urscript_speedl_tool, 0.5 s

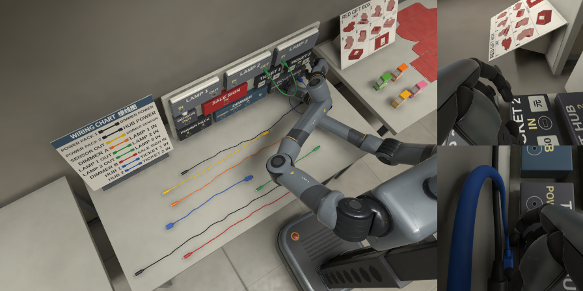R 364 1271 925, -2 58 81, -96 -24 15, 16, tips 16 24 107, 26 69 109, 6 44 75, -13 41 67. L 399 1062 886, -37 59 72, -79 21 -58, 14, tips 18 -25 107, 26 -68 109, 6 -44 75, -13 -40 66. Base. Camera 1279, 0 90 43, 100 0 0

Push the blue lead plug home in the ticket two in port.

speedl(in_tool([0.000, 0.000, 0.000, 0.00, 0.00, 0.00]), a=5) # right
rq_move(238) # right
set_thumb([0.001, 0.010, 0.000]) # right
set_index([-0.001, -0.016, -0.001]) # right
set_middle([0.000, 0.000, 0.000]) # right
set_ring([0.000, 0.000, 0.000]) # right
speedl(in_tool([0.000, 0.000, 0.000, 0.00, 0.00, 0.00]), a=5) # left
rq_move(217) # left
set_thumb([0.000, 0.000, 0.000]) # left
set_index([0.000, 0.000, 0.000]) # left
set_middle([0.000, 0.000, 0.000]) # left
set_ring([0.000, 0.000, 0.000]) # left
set_base([0.000, 0.000, 0.000])
